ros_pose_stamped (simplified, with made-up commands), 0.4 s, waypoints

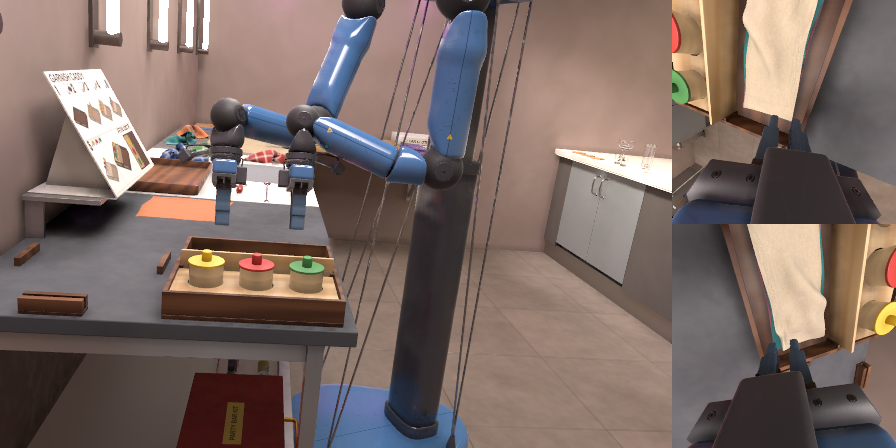R 525 92 951, 9 29 -95, 29 91 31, 18. L 373 141 951, 10 29 -95, -29 -91 -31, 18. Base. Camera 859 1256 1286, -45 -86 -26, -89 44 10
right_pose: {position: {x: 0.5249, y: 0.0917, z: 0.9511}, orientation: {x: 0.153, y: 0.976, z: 0.154, w: 0.022}}
right_gripper: {position: 0.0180}
left_pose: {position: {x: 0.3734, y: 0.1405, z: 0.9512}, orientation: {x: -0.976, y: 0.154, z: -0.027, w: 0.153}}
left_gripper: {position: 0.0180}
base: {forward: 0.0000, left: 0.0000, turn_left: 0.000}

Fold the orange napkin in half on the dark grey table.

right_pose: {position: {x: 0.5244, y: 0.0916, z: 0.9512}, orientation: {x: 0.152, y: 0.976, z: 0.154, w: 0.022}}
left_pose: {position: {x: 0.3739, y: 0.1405, z: 0.9507}, orientation: {x: -0.976, y: 0.153, z: -0.027, w: 0.153}}
base: {forward: 0.0000, left: -0.0006, turn_left: -0.004}
